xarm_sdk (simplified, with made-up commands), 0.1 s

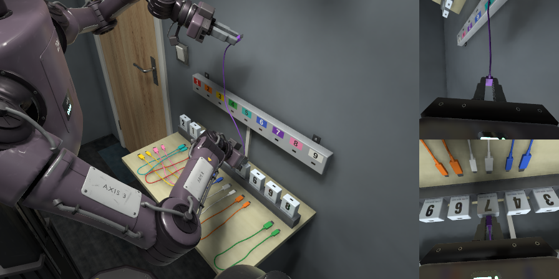R 575 95 114, 65 30 -70, -41 91 1, 11. L 549 182 498, 85 -30 -43, 41 89 19, 15. Base. Camera 283 -579 796, 20 75 -63, 97 -25 0
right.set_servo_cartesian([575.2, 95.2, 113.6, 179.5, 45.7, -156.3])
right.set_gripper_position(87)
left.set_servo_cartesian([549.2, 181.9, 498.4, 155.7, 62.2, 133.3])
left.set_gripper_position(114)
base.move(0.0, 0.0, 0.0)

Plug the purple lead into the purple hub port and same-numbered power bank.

right.set_servo_cartesian([575.0, 95.1, 106.5, 179.7, 45.1, -156.1])
right.set_gripper_position(0)
left.set_servo_cartesian([549.6, 182.0, 498.7, 155.8, 62.2, 133.3])
left.set_gripper_position(3)
base.move(0.1, 0.0, 0.0)
